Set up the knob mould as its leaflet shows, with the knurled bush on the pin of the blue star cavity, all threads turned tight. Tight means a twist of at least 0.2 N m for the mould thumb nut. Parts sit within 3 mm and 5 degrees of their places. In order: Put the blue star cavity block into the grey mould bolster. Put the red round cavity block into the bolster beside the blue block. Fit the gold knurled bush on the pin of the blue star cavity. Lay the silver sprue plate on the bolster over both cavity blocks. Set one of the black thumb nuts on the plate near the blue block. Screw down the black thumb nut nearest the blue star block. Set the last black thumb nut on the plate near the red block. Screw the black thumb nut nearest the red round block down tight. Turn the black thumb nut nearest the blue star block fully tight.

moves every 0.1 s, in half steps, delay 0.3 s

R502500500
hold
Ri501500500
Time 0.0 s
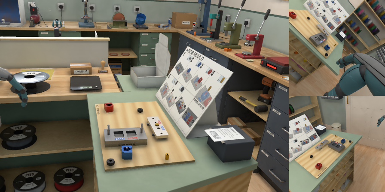C524 R416577399500600500598500520081t513490603i520589604m505590605e324529432

Rm501500500
Ri502500500m502500500
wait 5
R502506500
R502520500e500518500
R502538502e500536500
R502552502e500550500
R502556500e500552500
R502552500e500552500
R502540500e500550500
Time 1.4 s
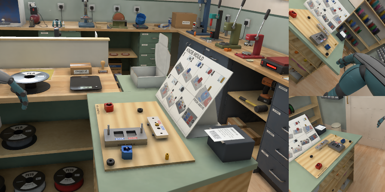C524 R416579399500600500598500520081t513490603i520589604m505590605e324531432

hold
hold
hold
hold
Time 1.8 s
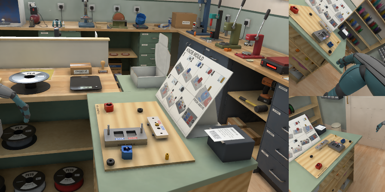C524 R416590399500600500598500520081t513490603i520589604m505590605e324540432

hold
B501499500
B508495501
B518489502
B530482503
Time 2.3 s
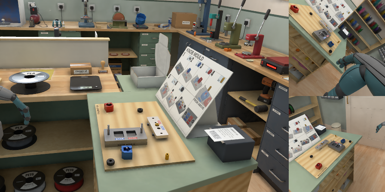C524 R416590399500600500598500520081t513490603i520589604m505590605e324542432

B539476504
R504502497 B547472506
B552469506
B554467506
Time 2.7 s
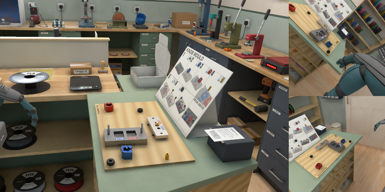C524 R421590397500600500598500520081t513490603i520589604m505590605e332542429

B554467506
B551469506
B546472505
B538477505
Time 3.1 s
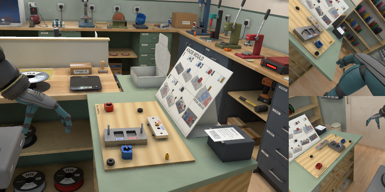C524 R448591390500600500598500522081t513490603i520589604m505590605e356542420

B528483504
B517490502
hold
hold
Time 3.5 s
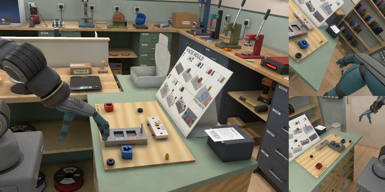C524 R469591384500600500597500523081t513490603i520589604m505590605e378542413

hold
hold
hold
R506500511500510500500
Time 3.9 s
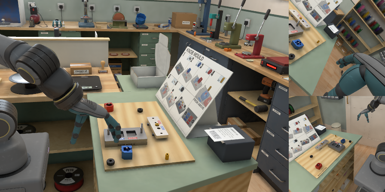C524 R475591382500600500597500524081t513490603i520589604m505590605e383542412

R509500525500524500500t500502501i500495501m500497500
R518506547500548500500t500508501i500489501m500492500
R527514570500570500500t500512501i500486501m500488500
R535532589500588500500t500512501i500488500m500488500
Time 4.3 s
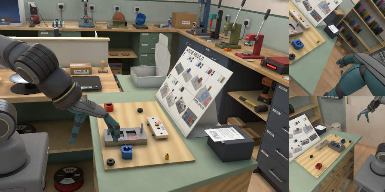C524 R475591383500600500597500523081t513490603i520589604m505590605e382542412

R537550601500598500500i500496500m500488500
R540568606500602498500t500505499i500496500m500495500
R540580606502602498500t500503498m500496500
R540586606502604498500t500497500i500498500m500498500
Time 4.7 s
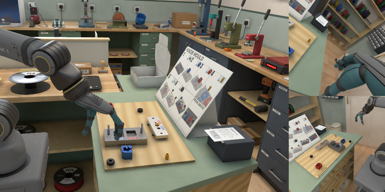C524 R479593393499600500599501486064t513500605i520575606m505578605e379542419

R540586606502604498500t500509500i500493499m500492499
R540582602500602498500t500503500i500499500m500499500
R536576597499594496500t500511499i500497500m500496499
R528560576500574498500t500499499i500503500m500503500
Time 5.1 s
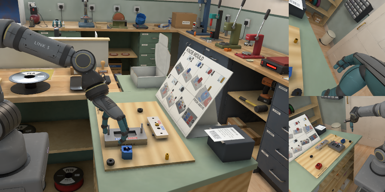C524 R485606411498600500573501431054t513505605i520571606m505572605e389540427

R519544553500552498500
R510524527500530500500t500496500
R504510511
hold
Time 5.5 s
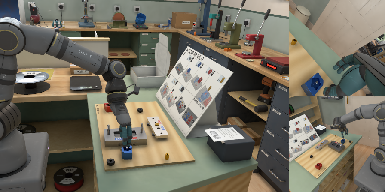C524 R491619428499600500525500403043t513512605i520568605m505568605e414543426

hold
R505502495502500498500
R509506492
R507518493
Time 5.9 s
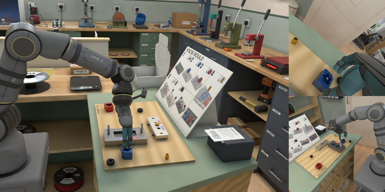C524 R492622431499600500512500401050t513508604i520570605m505570605e421545427

R505528495t500503500i500497500m500498500
R502536498t500505500i500495500m500495500
R502536500t500505500i500495500
R500526500t500505500i500495500m500495500
